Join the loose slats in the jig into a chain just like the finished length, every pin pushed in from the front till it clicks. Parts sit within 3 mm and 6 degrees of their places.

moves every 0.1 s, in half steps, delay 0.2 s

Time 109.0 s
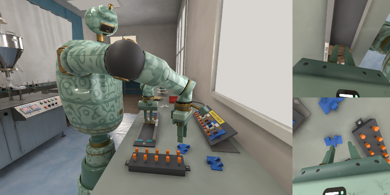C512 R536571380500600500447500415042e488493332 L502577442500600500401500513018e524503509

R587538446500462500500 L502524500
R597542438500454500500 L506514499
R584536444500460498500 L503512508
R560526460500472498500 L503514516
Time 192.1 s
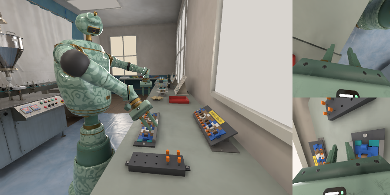C512 R509568398557573462420560495027e440492370 L499560567500600500400500492041e452492620

R529498400442448544500
R529502400446450545500e502488500
R525512415457460537500e502500502
R517522441475476520500e503512504
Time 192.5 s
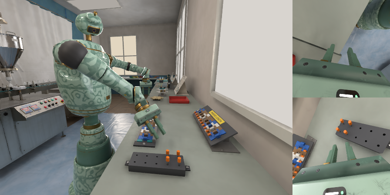C512 R515567377550572452418521446027e440486369 L499560567500600500400500492041e452492620

R509522468491490507500e500516502
R502514489498498502500
hold
hold
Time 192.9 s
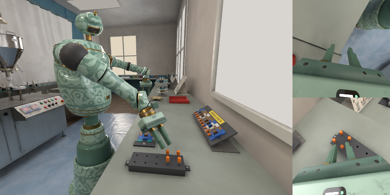C512 R518570366548571448426500432027e441487369 L499560567500600500400500492041e452492620

hold
R500514500
R500526498
R500530500
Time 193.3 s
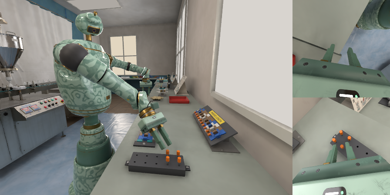C512 R518571366548571448426500433027e441488369 L499560567500600500400500492041e452492620

R498524500
R498516500
R498510500500500500474
R500506500
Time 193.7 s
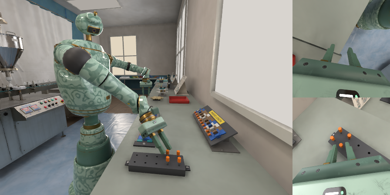C512 R518576366548571448426500433027e442491371 L499560567500600500400500492041e452492620

hold
hold
R500500500
R500488500
R500474500
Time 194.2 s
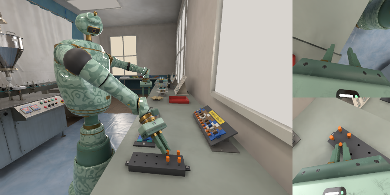C512 R518577366547571448426500433011e442491371 L499560567500600500400500492041e452492620

R498454500
R496442503500502498500
R489434522509510491500
R477438546521520480500
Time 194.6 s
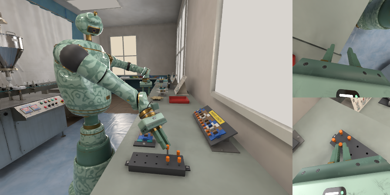C512 R518569366548571448426500433010e440488369 L499560567500600500400500492041e452492620

R467466570537534468500
R461496585550548458500e485510492
R458514592558554454500e491520497
R458520592560554456500
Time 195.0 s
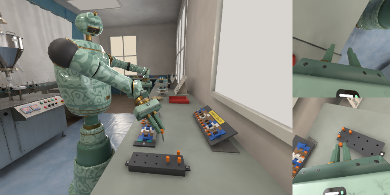C512 R513559377551572453417525450011e435485365 L499560567500600500400500492041e452492620

R458520590562554460500
R456520592564554459500
R456520594565556463500
R458520592565556465500
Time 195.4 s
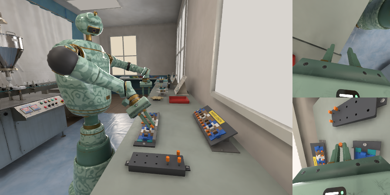C512 R504563396557573462422563503011e433490365 L499560567500600500400500492041e452492620

R458518592568556467500e507546517
R456518592570556469500
R456518592571554473500
R456520592571554475500
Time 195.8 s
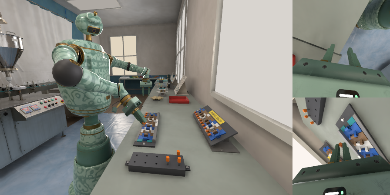C512 R495566416563573473453564560011e434500368 L499560567500600500400500492041e452492620

R458520592572554479500e495570535
R460524589570552481500e492572540
R468542582560544484500e489572544
R478560568545532489500e489568544
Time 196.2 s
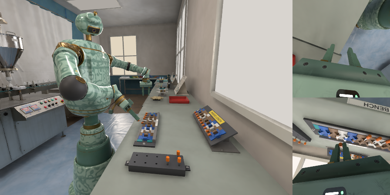C512 R487570435567572484493528596011e433514374 L499560567500600500400500492041e452492620

R492560540525516494500e495542531
R502550514510506498500e498518514
R504528501
R502512500
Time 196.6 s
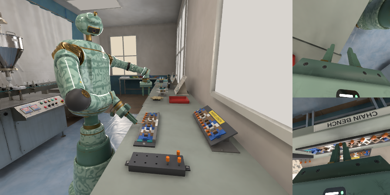C512 R483581447570571489514501599011e431528383 L499560567500600500400500492041e452493620

hold
hold
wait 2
R500500498
hold
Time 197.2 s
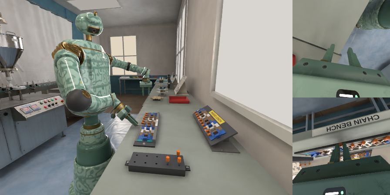C512 R484583447570571489514501599011e432528384 L499560567500600500400500492041e452492620

R500502498
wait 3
R502502500
R506504501
R510504500
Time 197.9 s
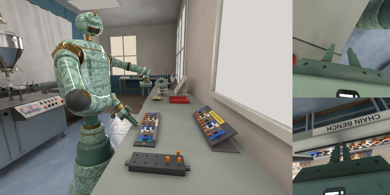C512 R484583446570571489514501599011e431528383 L499560567500600500400500492041e452492620

R514502500
R516502497
R518502497
R518502497
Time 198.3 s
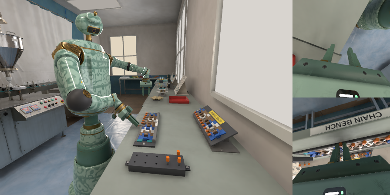C512 R486583446570571489514501599011e432528384 L499560567500600500400500492041e452492620

R520500499
R520502497
R520502497
R518502497
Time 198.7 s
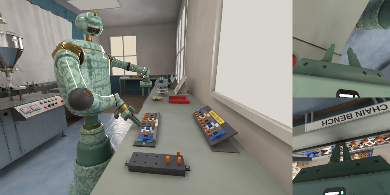C512 R490583446570571489514501599011e434527384 L499560567500600500400500492041e452492620

hold
hold
hold
R508500499500500498516
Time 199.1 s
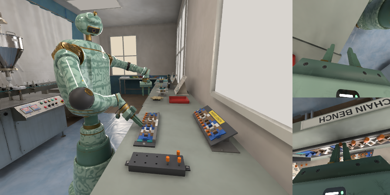C512 R491583446569571489514501599011e435527384 L498560567500600500400500492041e452492620

hold
R504504499
hold
R493484497498498500500e505488493
R491452493496496501500e506478485
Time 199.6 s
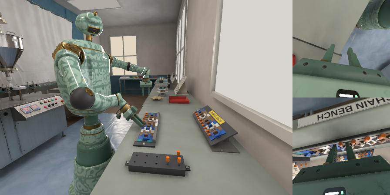C512 R493583445570571489514501599027e435526384 L499560567500600500400500492041e452492620

R498436472480486503500e505460471
R509440440455468509500e508438458
R519460414436454516500e509424452
R527480401430448519500e501424455
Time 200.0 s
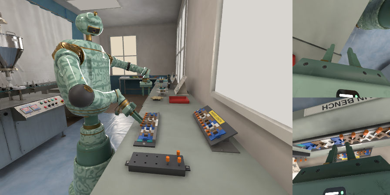C512 R492575443569571488510507599027e436522381 L499560567500600500400500492041e452492620

R530494396431448523500e496428460
R532498396431446525500e493434467
R530498398429446527500e492442473
R530498396430446529500e490448477
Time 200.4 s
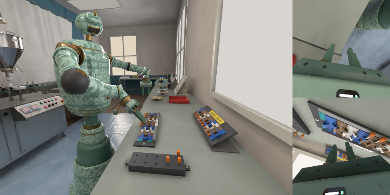C512 R497569423565572478472550582027e436506372 L499560567500600500400500492041e452492620

R530496398432446533500e491452481
R530496398435446535500e494454485
R532496398435444537500
R530498398437444538500
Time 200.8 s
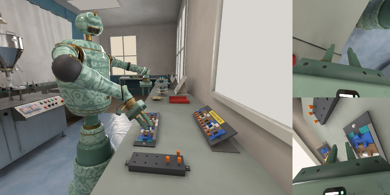C512 R503568402560573467435568533027e434495367 L499560567500600500400500492041e452492620

R528496398440446542500
R530496398440446544500
R530498398442448544500
R529502400444450545500e509492505
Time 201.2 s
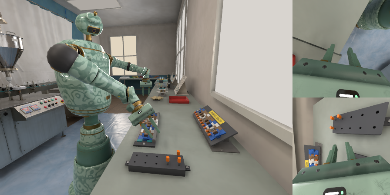C512 R509567380554573458416548475027e434488365 L499560567500600500400500492041e452492620

R523510417457460537500
R517522443477478520500
R509524468491492507500
R502516488
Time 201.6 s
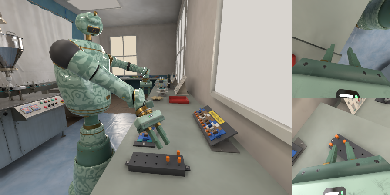C512 R515568360548571449424505436027e436485366 L499560567500600500400500492041e452492620

hold
hold
hold
hold
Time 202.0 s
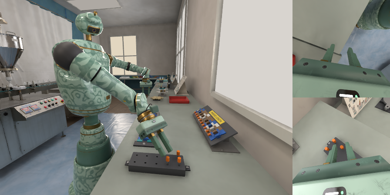C512 R517571355547571448426500433027e437487367 L499560567500600500400500492041e452492620

hold
R500502502
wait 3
R498514500
R498526500500498500500
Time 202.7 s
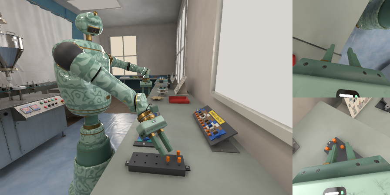C512 R517571356547571448426500433027e437487367 L499560567500600500400500492041e452492620

R498528500
R498524500
R500516500
R498512500500500500473
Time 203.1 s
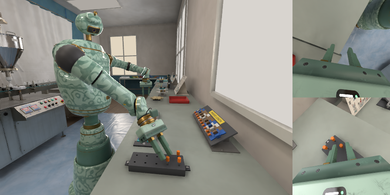C512 R517575356548571448426500432027e438489368 L499560567500600500400500492041e452492620

R500506500
hold
hold
R500502500
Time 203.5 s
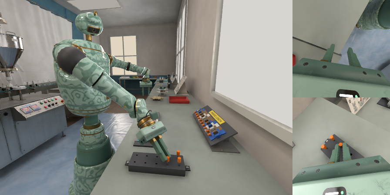C512 R517577356548571448426500432010e439490369 L499560567500600500400500492041e452492620

R500490500
R500474500
R498454500
R496440503500502498500
R487434522509510491500
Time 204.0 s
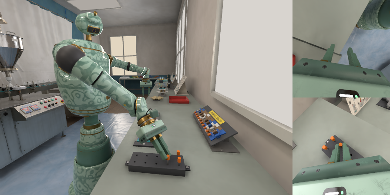C512 R517574356548571448426500432010e438489368 L499560567500600500400500492041e452492620

R477438548521520480500
R467466570537536468500
R461496585550548460500
R458514592558554454500
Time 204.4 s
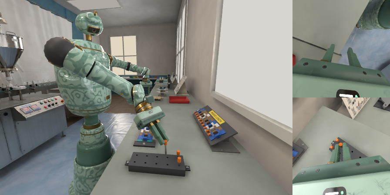C512 R514561361549571450422510438011e432484364 L499560567500600500400500492041e452492620

R458518594560554456500
R456520592562554458500
R456520592562554460500
R458520594565556463500e501530504
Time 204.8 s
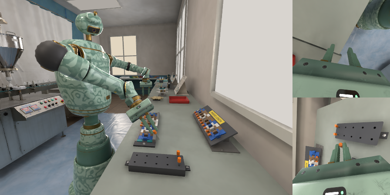C512 R506561379555572458417552481011e427488362 L499560567500600500400500492041e452492620

R458520594567556465500e505530507
R458520594568556467500
R456520592568554469500
R456518592569554473500
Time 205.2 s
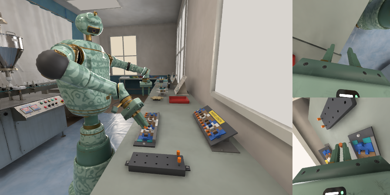C512 R497565399561573468439568540011e426494363 L499560567500600500400500492041e452493620

R456518594571554475500
R458520592573556476500e504560526
R460526589572554479500
R468544582560544484500
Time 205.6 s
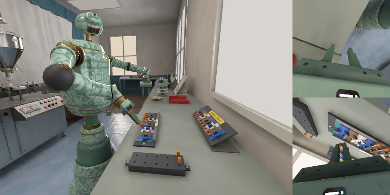C512 R488568418566572479478546586011e427506367 L499560567500600500400500492041e452492620

R479560570545532489500
R492560542525518494500
R503548516e505518517
R504528501
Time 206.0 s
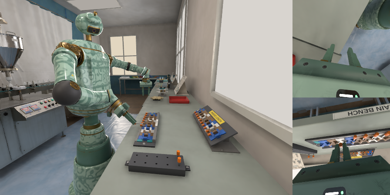C512 R482576435569571487512506599011e427520375 L499560567500600500400500492041e452492620

hold
hold
hold
hold
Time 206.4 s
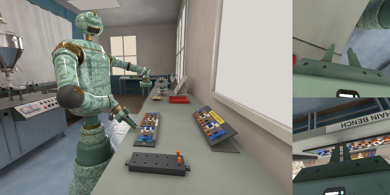C512 R482583437570571489515501599011e428523377 L499560567500600500400500492041e452492620

R502502498
R505504495502500502500
R512504496
R516502497
R516500499
R516500499
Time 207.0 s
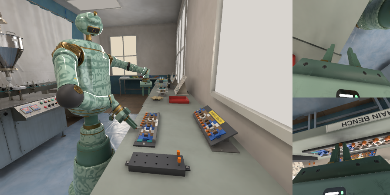C512 R484583437569571489515501599011e428522376 L499560567500600500400500492041e452492620

R518502497
R520502497
R520502497
R520500497
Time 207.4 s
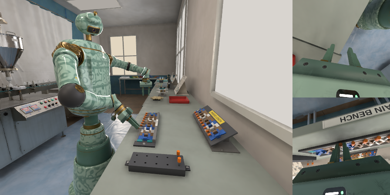C512 R487583436569571489515501599011e429522377 L499560567500600500400500492041e452492620

R518502497
hold
hold
R506502497500500498516
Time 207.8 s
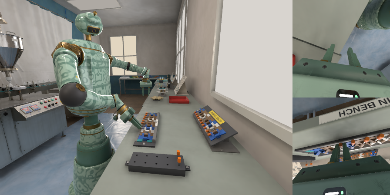C512 R490583436569572489515501599011e431521377 L498560567500600500400500492041e452492620

hold
hold
hold
R498496500498498500500
